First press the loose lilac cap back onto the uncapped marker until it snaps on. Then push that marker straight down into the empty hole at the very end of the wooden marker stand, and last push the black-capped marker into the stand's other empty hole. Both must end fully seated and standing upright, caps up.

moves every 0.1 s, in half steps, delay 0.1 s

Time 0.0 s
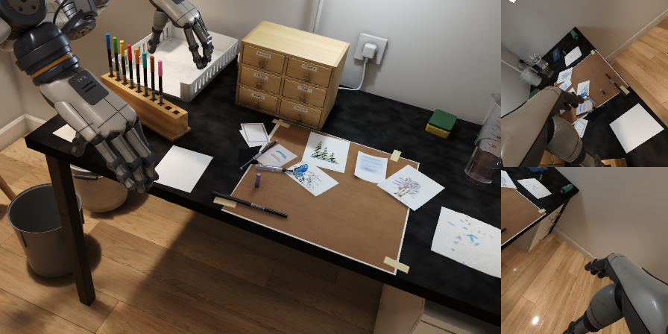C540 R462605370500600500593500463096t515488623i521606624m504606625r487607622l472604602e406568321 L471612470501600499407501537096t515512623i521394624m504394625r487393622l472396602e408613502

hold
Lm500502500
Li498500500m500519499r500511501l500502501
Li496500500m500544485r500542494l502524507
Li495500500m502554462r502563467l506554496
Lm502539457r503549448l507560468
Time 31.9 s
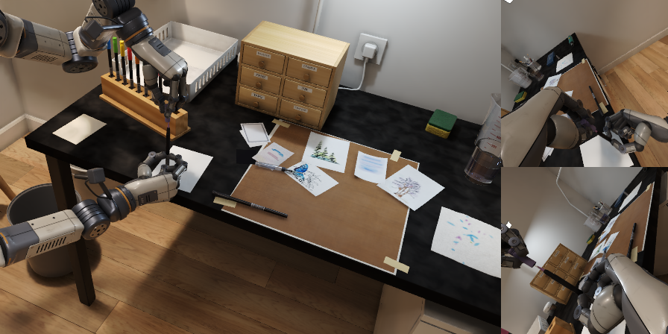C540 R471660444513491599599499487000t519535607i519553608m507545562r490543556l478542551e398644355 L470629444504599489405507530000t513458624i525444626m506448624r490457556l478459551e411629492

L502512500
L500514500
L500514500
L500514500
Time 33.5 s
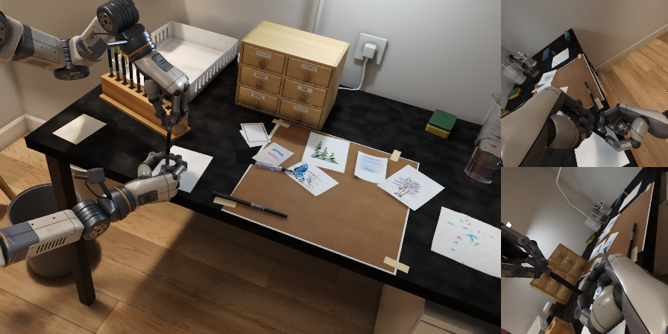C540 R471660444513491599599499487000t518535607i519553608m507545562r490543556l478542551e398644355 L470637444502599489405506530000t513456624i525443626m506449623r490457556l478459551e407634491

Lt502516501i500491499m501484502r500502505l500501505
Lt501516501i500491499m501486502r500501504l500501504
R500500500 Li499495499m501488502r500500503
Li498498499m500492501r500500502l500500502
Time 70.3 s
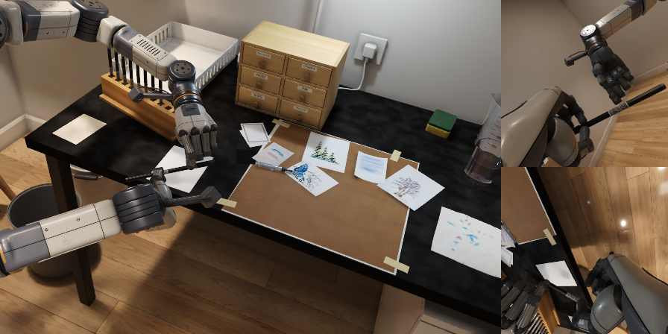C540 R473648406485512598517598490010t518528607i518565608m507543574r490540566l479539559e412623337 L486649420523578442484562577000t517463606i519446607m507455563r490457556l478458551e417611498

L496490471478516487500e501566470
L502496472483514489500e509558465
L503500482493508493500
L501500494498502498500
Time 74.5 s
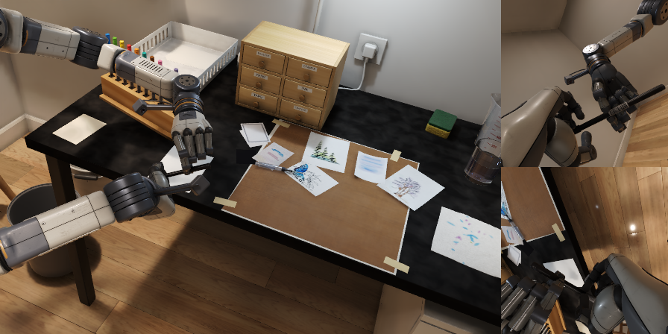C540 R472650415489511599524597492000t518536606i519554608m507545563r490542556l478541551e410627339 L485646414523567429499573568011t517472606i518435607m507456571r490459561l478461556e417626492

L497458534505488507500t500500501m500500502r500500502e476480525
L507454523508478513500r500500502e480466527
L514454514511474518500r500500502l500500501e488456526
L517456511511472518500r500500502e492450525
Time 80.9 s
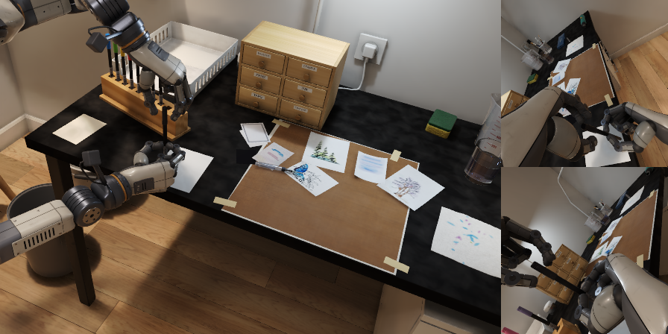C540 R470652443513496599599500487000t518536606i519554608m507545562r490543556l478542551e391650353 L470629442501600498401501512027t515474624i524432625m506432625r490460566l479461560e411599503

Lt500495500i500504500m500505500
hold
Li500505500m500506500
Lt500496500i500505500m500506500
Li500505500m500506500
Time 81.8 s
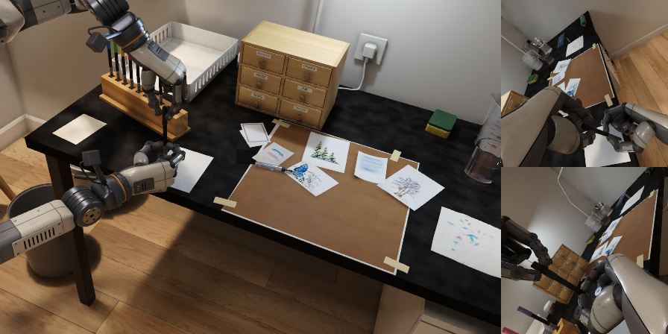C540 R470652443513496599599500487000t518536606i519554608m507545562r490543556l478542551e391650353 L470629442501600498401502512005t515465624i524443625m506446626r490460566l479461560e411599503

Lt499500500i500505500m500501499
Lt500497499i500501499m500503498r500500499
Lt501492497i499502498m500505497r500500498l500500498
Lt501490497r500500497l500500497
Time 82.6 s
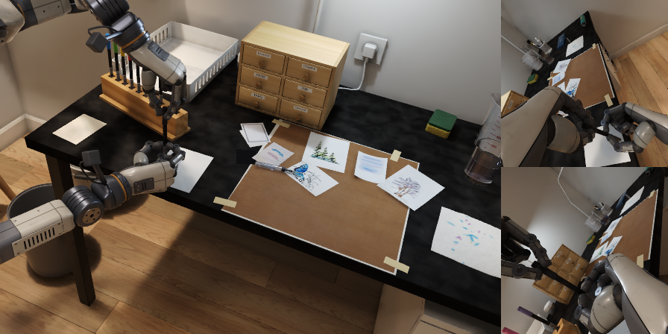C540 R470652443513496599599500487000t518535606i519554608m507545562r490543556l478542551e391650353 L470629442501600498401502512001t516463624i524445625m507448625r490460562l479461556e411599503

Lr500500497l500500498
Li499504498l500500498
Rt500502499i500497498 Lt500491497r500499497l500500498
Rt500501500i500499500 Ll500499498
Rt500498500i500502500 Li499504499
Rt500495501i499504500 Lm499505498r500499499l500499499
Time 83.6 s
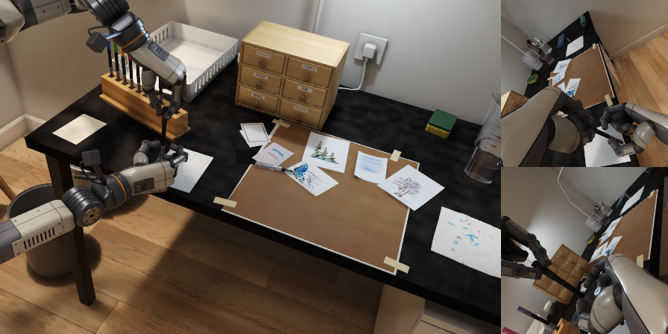C540 R470652443513496599599500487012t518527607i518564607m507544565r490541558l478541552e391650353 L470629442501600498401502512001t515463624i524445625m506448625r490459557l478459551e411599503

R499498492m499500505r500501505l501498505
R499496478t500501500m500499505 Lt502493498m500503499
R496492459m500500502r500501503 Lt502495498m500501499
R492488444m500500502r500500502l500500501
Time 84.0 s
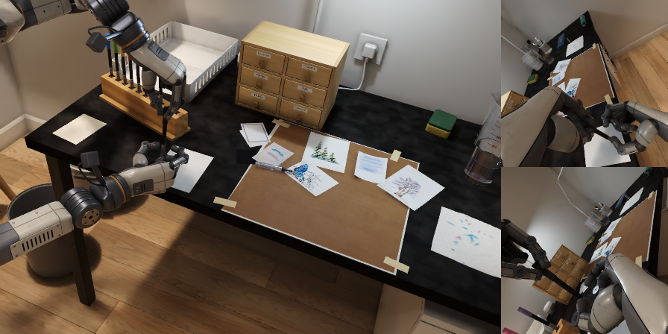C540 R470651440513496599599500487011t518529606i517565608m506544572r490541563l479539558e391650351 L470629442501600498401502512000t515461624i524445625m506450625r489457556l478459551e411599503

R491486436l500500501 L497486506500498500500
R492486434r500499501 L495462517500492500500m500501500
R493488440r500499501 L491444535500486500500
R493492454 L486440551502480500500e489506506
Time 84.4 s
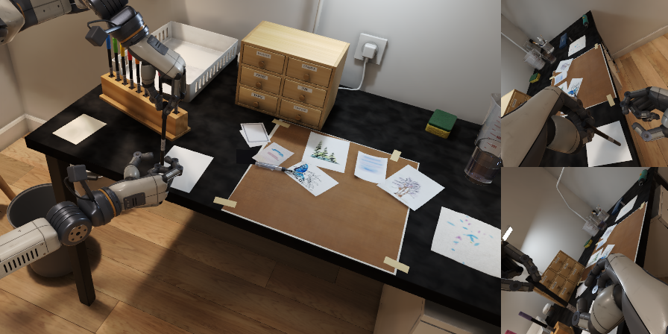C540 R468649427513497599599500487011t518529607i517565608m506544574r490541565l478539559e388649338 L469625443501600498400502509000t515462623i524445625m506450625r489457556l478459551e411599503

R496494471 L480450566502474500500e483512504
L476472577502470500500t502492498i498506498m500502499e471526506
L475484585502468500500t502491498i498507498m500503499e467538505
R500500500 L473492587502466502500t502491497
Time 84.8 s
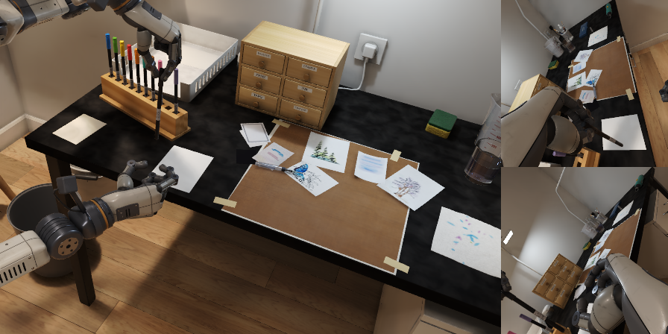C540 R467647420513497599599500487011t518529607i517565608m506544574r490540566l478539559e387647332 L465615457502600499400502491000t515461623i524445625m506450625r489457556l478459551e407603504

L473492585502466502500t502491497i498508497e467528501
L475494583502466502500t502490497i498509497m500503499e465518503
L484496580502466502500e469508503
L496496568502466500500e477496505
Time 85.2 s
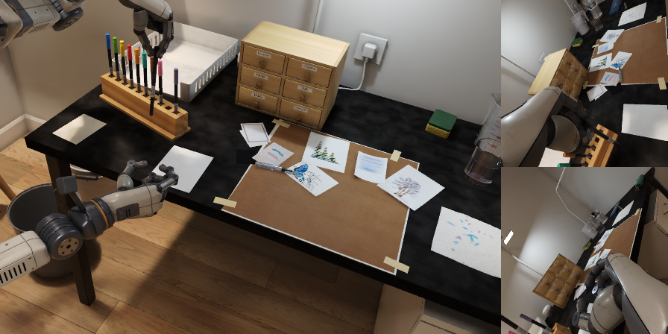C540 R467647420513496599599500487011t518529607i517565608m506544574r490540566l478539559e387647332 L459613476501600499406501466000t515461624i524445626m506450625r489457556l478459551e399610505

L507498558504466501500t502492497i498508497m500502499e489488504
L517500547502466500500t502493498i498507497m500501499e504484503
L523500538502468500500t502494498
L522500532502472500500
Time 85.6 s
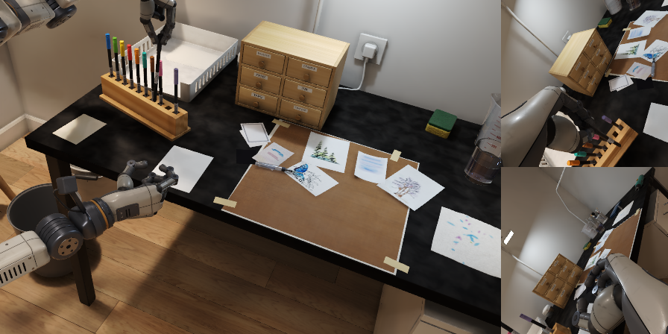C540 R467647420513496599599500487011t518529607i517565608m506544574r490540566l478539559e387647332 L460612489501600500418501443000t515462624i524446626m506450625r489457556l478459551e397608505

L517498521502480500500t502493498m500501500
L509500509
L502500502500498498500
hold
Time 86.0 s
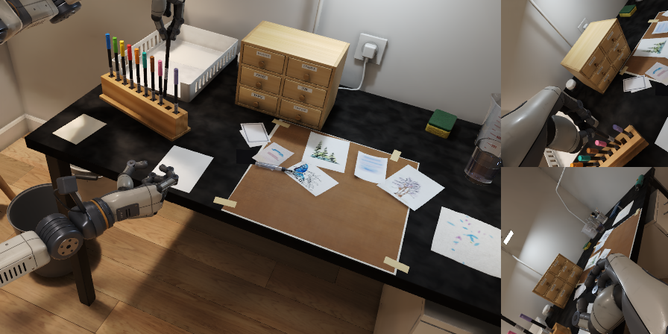C540 R467647420513496599599500487011t518529607i517565608m506544574r490540566l478539559e387647332 L464612494500600501427501431000t515462624i524446625m506450625r489457556l478459551e399605506

hold
hold
L498506500503500496500
L494510499503500492500
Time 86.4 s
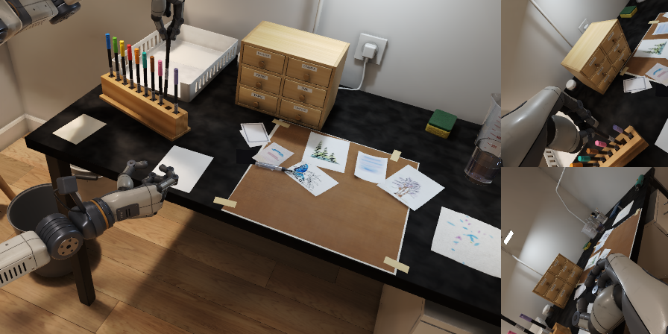C540 R467647420513496599599500487011t518529607i517565608m506544574r490540566l478539559e387647332 L463612494501600501427501431000t515462624i524446625m506450625r489457556l478459551e399606506

L494514499501500492500
L496516499501500494500
L498520500
L498522500
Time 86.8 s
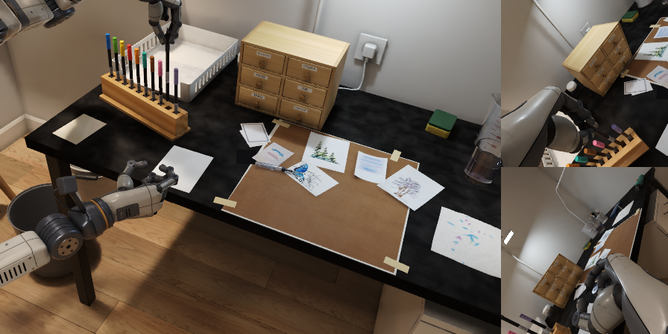C540 R467647420513496599599500487011t518529607i517565608m506544574r490540566l478539559e387647332 L463615494507600502428506431000t515462624i524446625m506450625r489457556l478459551e395609505

L500520500e484504502
L500518500
L500520500
L500524500
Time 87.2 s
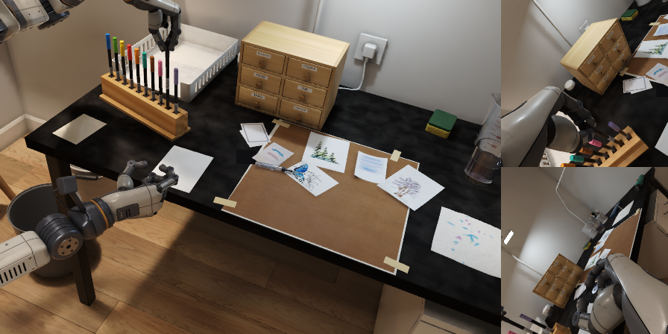C540 R467647420513496599599500487011t518529607i517565608m506544574r490540566l478539559e387647332 L463620494507600503427507431000t515462624i524446625m506450625r489457556l478459551e392610505

L500528500
L498530500
L500532500
L500534500
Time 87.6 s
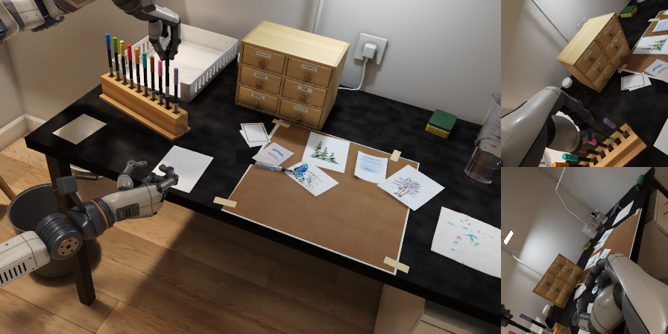C540 R467647420513496599599500487011t518529607i517565608m506544574r490540566l478539559e387647332 L463626494507600503428507431000t515462624i524446625m506450625r489457556l478459551e389612505

L500530500e489518494
L500526500e491522493
L500522500
L500518500
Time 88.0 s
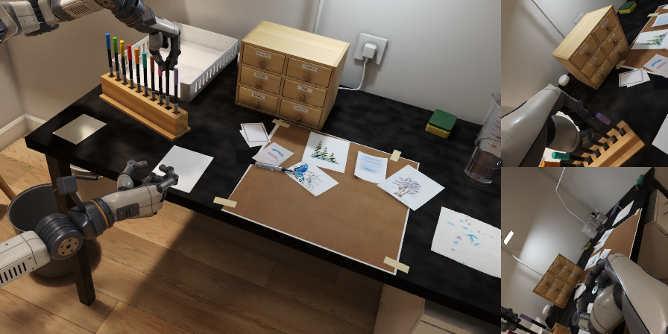C540 R467647420513496599599500487011t518529607i517565608m506544574r490540566l478539559e387647332 L463632494507600502428506431000t515462624i524446625m506450625r489457556l478459551e386616504

L500510500
L498504500500500500500
Lt503491497i498507497
Lt503490497i497508497
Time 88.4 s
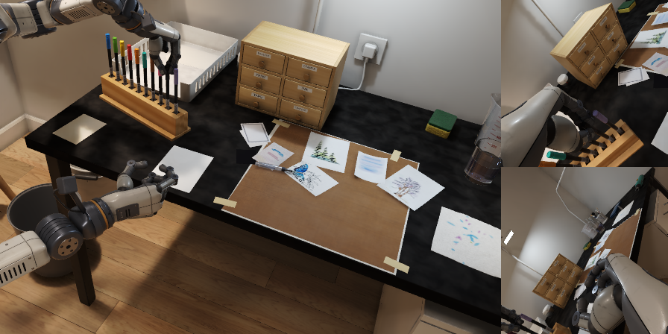C540 R467647420513496599599500487011t518529607i517565608m506544574r490540566l478539559e387647332 L463634494507600503428507431000t515462624i524446625m506451625r489457556l478459551e385617503

Lt503489496
hold
Lt502494498i499506498
Lt500499500i500502499
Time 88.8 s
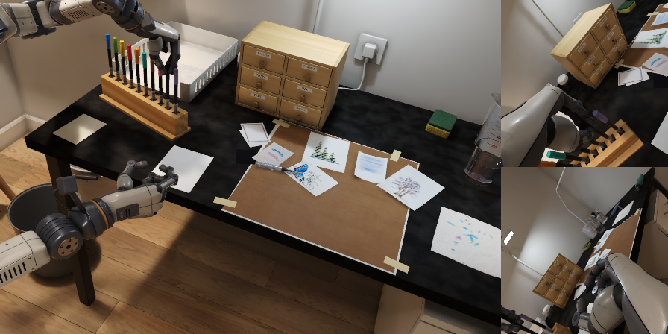C540 R467647420513496599599500487011t518529607i517565608m506544574r490540566l478539559e387647332 L463634494507600503428507431000t516461624i523445626m506451625r489457556l478459551e385617503

Lt500502500i500499500m500498500
Lt500504500i500497500m500496500
Lt500507500i500494500m500490500r500501501l500500501
Lt500513500i500487499m500479500r500502504l500500503
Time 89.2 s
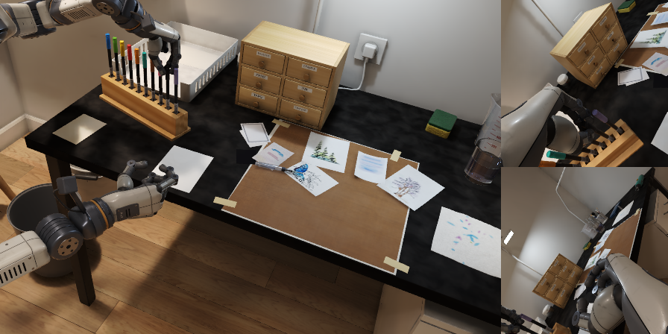C540 R467647420513496599599500487011t518529607i517565608m506544574r490540566l478539559e387647332 L463635494507600503428507431004t515464624i524442626m506449625r489457556l478459551e385617503

Lt500509501i500487499m500479500r500501503l500501503
Li499490498m500483499r500501506l501502505
Lt500501500i499499500m500498500l501501503
Li500503501m500505501r500500504l500500503
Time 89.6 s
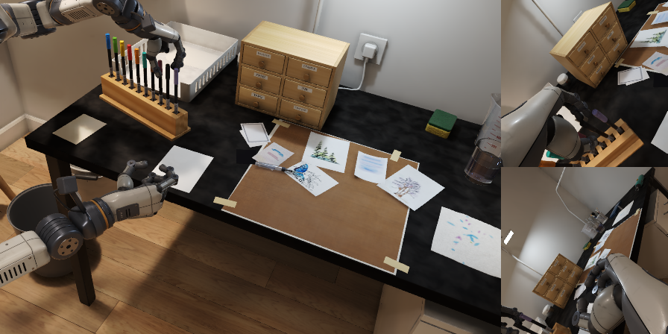C540 R467647420513496599599500487011t518529607i517565608m506544574r490540566l478539559e387647332 L462635494507600503428507431033t515474625i524428624m506425624r490459561l478460556e385617503

Li500504501r500500502l500500502
Lr500500502
L500494500l501500501
L500474500l501500501
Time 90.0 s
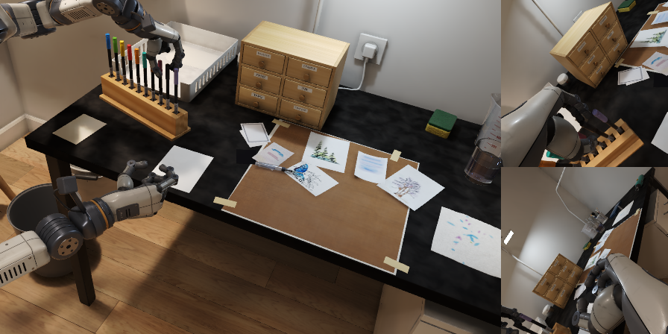C540 R467647420513496599599500487011t518529607i517565608m506544574r490540566l478539559e387647332 L462635494507600503428507431027t515474624i524432625m506432625r490459565l478460558e385617503

L503452496500502500500r500501501
L510440489500506500500
L519446479500510500500l500501501
L532464460500518500500
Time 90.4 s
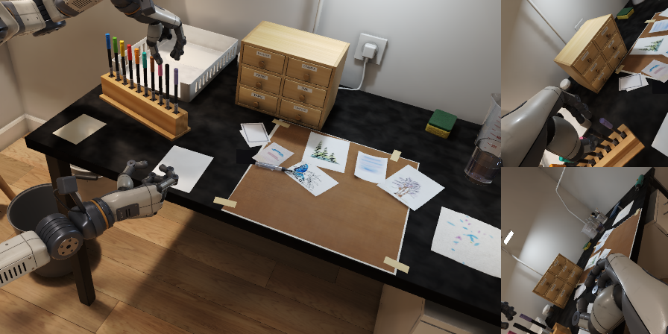C540 R467647420513496599599500487011t518529607i517565608m506544574r490540566l478539559e387647332 L464624492507600502426507434027t515474624i524432625m506432625r490460566l479460559e390614504

L540480447500524500500
L543486444500526500500
L543488446500526500500
L538490451500524500500
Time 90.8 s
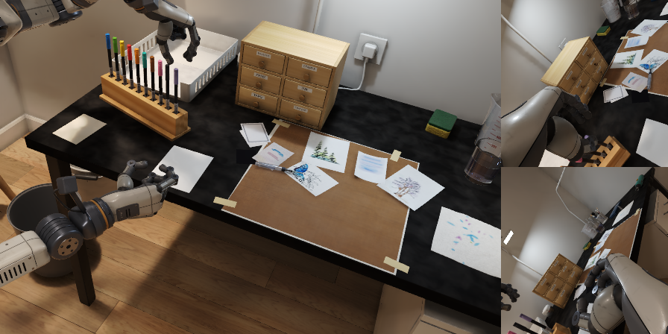C540 R467647420513496599599500487011t518529607i517565608m506544574r490540566l478539559e387647332 L472619481507600502415507448027t515474624i524432625m506432625r490460566l478461560e400608505

L530492462498518500500
L515496480
L505498495
hold
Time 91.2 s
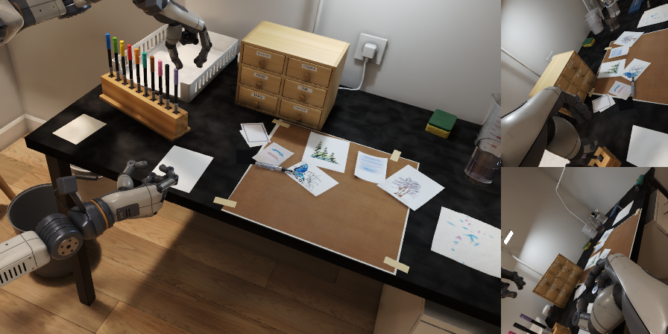C540 R467647420513496599599500487011t518529607i517565608m506544574r490540566l478539559e387647332 L478618474507600500410507457027t515474624i524432625m506432625r490460566l478461560e406603504

hold
hold
hold
hold
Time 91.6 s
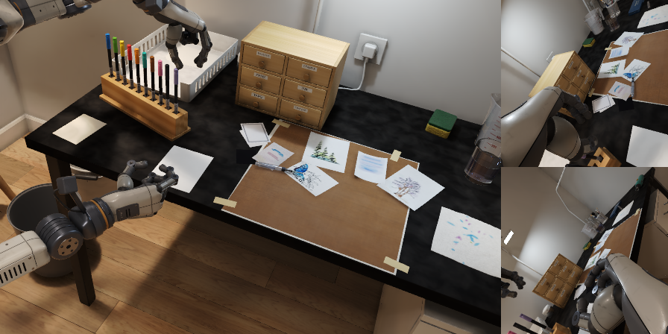C540 R467647420513496599599500487011t518529607i517565608m506544574r490540566l478539559e387647332 L478618474507600500410507457027t515474624i524432625m506432625r490460566l478461560e406603504

hold
hold
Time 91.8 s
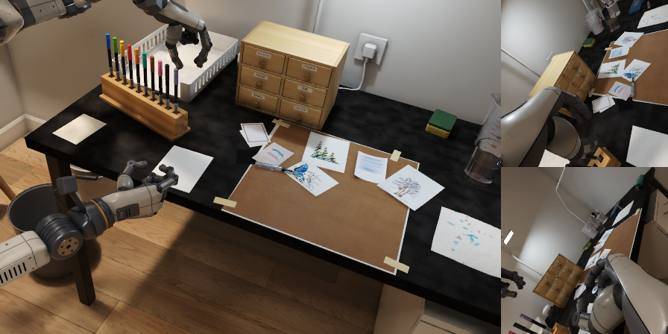C540 R467647420513496599599500487011t518529607i517565608m506544574r490540566l478539559e387647332 L478618474507600500410507457027t515474624i524432625m506432625r490460566l478461560e406603504

hold
hold
hold
hold
hold
hold
hold
hold
L500500500500502500500
done
